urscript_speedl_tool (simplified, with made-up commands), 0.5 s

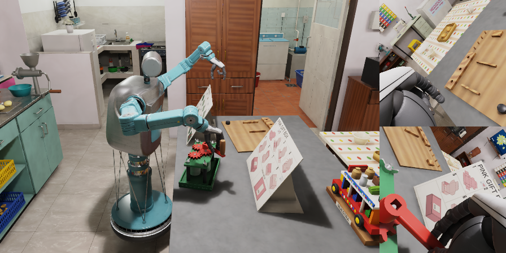R 118 672 1242, 17 98 -13, 87 -8 49, 12, tips 15 31 124, 25 57 125, 7 58 125. L 193 540 2020, 0 100 -1, -98 0 21, 42, tips 15 -8 124, 15 -86 126, 6 -44 74. Base. Camera 854, 0 41 91, 100 1 0

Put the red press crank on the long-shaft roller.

right: speedl(in_tool([0.006, -0.004, 0.033, 0.00, 0.07, 0.00]), a=5)
right: rq_move(255)
right: set_thumb([0.002, 0.000, 0.000])
right: set_index([-0.001, -0.002, 0.002])
right: set_middle([0.000, 0.000, 0.000])
left: speedl(in_tool([0.000, 0.000, 0.000, 0.00, 0.00, 0.00]), a=5)
left: rq_move(145)
left: set_thumb([0.000, 0.000, 0.000])
left: set_index([0.000, 0.000, 0.000])
left: set_middle([0.000, 0.000, 0.000])
set_base([0.000, 0.000, 0.000])
